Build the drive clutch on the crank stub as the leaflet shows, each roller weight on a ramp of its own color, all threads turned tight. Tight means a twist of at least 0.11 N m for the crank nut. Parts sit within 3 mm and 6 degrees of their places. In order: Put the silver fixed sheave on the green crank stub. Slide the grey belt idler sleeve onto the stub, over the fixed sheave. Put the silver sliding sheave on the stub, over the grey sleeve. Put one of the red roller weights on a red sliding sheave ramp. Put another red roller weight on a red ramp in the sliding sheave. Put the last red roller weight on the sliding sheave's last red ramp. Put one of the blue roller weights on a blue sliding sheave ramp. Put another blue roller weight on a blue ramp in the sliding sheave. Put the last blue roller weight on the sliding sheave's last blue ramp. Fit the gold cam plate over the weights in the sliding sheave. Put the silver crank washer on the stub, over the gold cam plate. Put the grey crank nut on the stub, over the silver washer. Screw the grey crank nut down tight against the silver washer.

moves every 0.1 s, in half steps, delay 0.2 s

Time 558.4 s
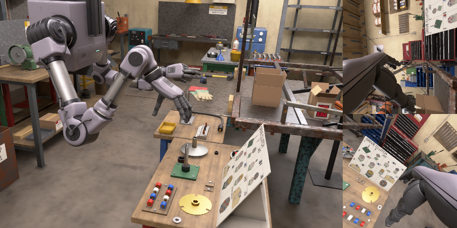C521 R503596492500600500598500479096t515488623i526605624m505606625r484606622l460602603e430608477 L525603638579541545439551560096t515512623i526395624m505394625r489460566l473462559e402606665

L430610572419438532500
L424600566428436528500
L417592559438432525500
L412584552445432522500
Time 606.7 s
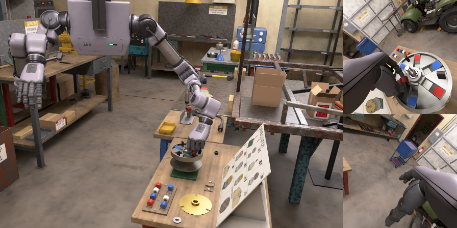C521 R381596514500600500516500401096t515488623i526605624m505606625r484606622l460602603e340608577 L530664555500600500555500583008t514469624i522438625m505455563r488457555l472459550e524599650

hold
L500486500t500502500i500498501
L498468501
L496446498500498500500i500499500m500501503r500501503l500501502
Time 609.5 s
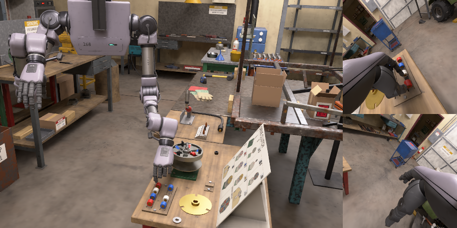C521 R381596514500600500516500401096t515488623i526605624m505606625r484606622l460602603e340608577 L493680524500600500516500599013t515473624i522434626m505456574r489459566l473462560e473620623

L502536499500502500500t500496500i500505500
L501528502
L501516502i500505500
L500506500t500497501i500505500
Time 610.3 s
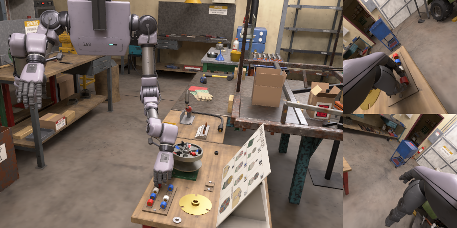C521 R381596514500600500516500401096t515488623i526605624m505606625r484606622l460602603e340608577 L493687524500600500516500599007t515470625i522439626m505456574r489459566l473462560e473620622

Li499510497m500500497
Li499510496m500500497r500500497l500500498
Lm500500497r500500497l500500498
Lm500500497l500500498
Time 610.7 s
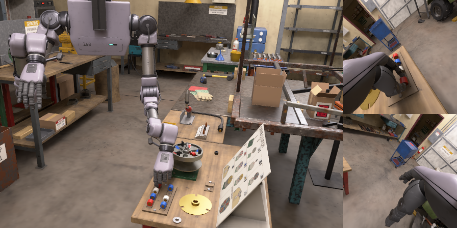C521 R381596514500600500516500401096t515488623i526605624m505606625r484606622l460602603e340608577 L493687524500600500516500599005t514468624i522441625m505456571r489459563l473462557e473620622

L500498500i499510497m500500497r500500497l500500498
L500486500
L500470500m500500497r500499497l500499498
L503446505500494500500
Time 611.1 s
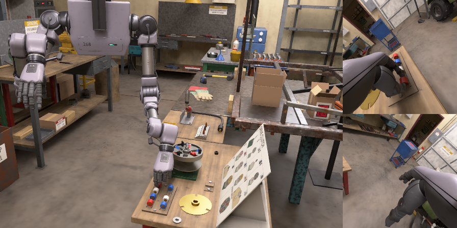C521 R381596514500600500516500401096t515488623i526605624m505606625r484606622l460602603e340608577 L493687524500600500516500599005t514468624i522441625m505456567r488459559l473462554e473620622

L507422512503486501500
L522406531503466501500t503490497m500499498r500499499l500499498
L535400549500448500500
L546406570500436500500
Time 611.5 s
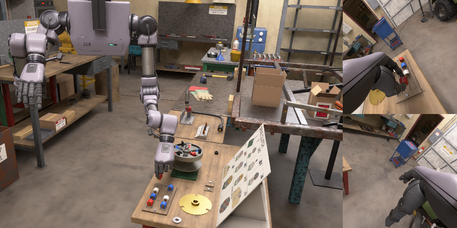C521 R381596514500600500516500401096t515488623i526605624m505606625r484606622l460602603e340608577 L494674526500600500510500600005t514468624i521441625m505456564r488458557l473461553e473620625

L552418580500432500500
L558426586500428500500
L559434588502426499500
L559436588502422499500
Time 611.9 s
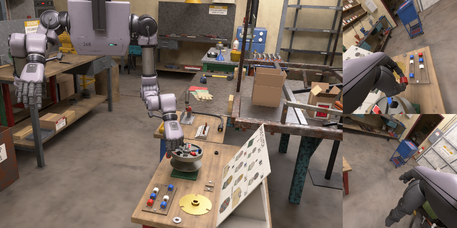C521 R381596514500600500516500401096t515488623i526605624m505606625r484606622l460602603e340608577 L504656540500600500465500594005t514468624i521441626m505455563r488458556l472460551e472621638

L558438586502422499500
L556444583502422499500
L553454578502424499500
L543484561502430499500
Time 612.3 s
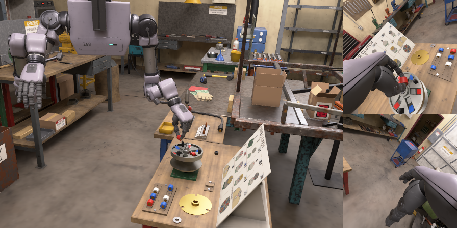C521 R381596514500600500516500401096t515488623i526605624m505606625r484606622l460602603e340608577 L516643558500600499422500563005t514468624i521441626m505455563r488458556l472460551e476621648

L531518546503438501500
L521562529503450501500t504490497r500499499l500499500
L513588518502462499500
L506588510502478499500
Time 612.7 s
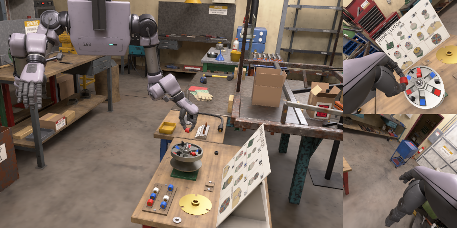C521 R381596514500600500516500401096t515488623i526605624m505606625r484606622l460602603e340608577 L524642569499600499402500521005t514468624i522441626m505455563r488458556l472460551e480620650

L500568504
L501536502
L500514500500500500500
L500502500
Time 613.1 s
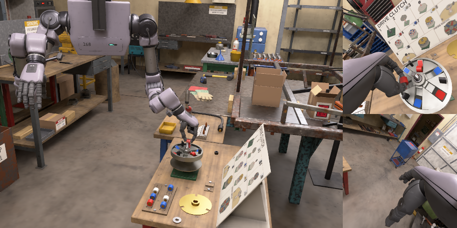C521 R381596514500600500516500401096t515488623i526605624m505606625r484606622l460602603e340608577 L525657571500600501400500507006t515468624i522441626m505455563r488457555l472460551e477620651

hold
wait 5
L500510500
L500518500
L498522501
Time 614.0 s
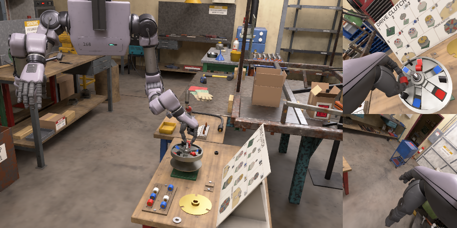C521 R381596514500600500516500401096t515488623i526605624m505606625r484606622l460602603e340608577 L525658571500600500400500507006t516468624i522441626m505455563r488457555l472460551e477620651

L500520500
L500518500
L499516498t501492498i499508497
Lt501497499i500503499
